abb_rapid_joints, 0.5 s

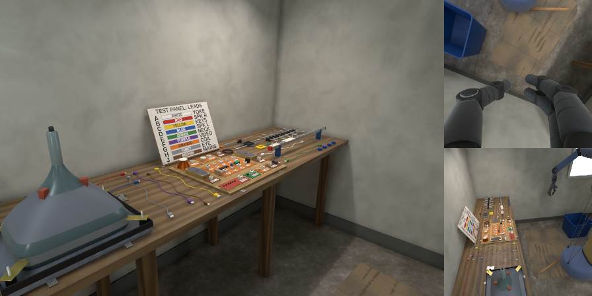R joints 26 91 -59 113 -58 -11 78, 417 -662 939, 1 1 -100, 86 51 1, 26, tips 0 -25 176, 15 23 178, -15 23 178. Torso joints 921. Base. Camera 189 787 1232, 75 -59 -29, -61 -79 0
MoveAbsJ [25.7,91.5,-59.1,112.9,-58.3,-11.1,78.1], vmax, fine, tool0;
g_MoveTo 25.7;
Set_thumb [0.0,-24.9,176.4];
Set_index [15.2,23.3,178.2];
Set_middle [-15.2,23.3,178.2];
Set_torso [921.5];
Set_base [0.0,0.0,0.0];

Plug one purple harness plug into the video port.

MoveAbsJ [25.6,91.5,-59.2,113.0,-58.2,-11.1,78.1], vmax, fine, tool0;
g_MoveTo 25.9;
Set_thumb [0.0,-24.9,176.2];
Set_index [15.2,23.6,178.3];
Set_middle [-15.2,23.6,178.3];
Set_base [15.8,-8.8,3.8];
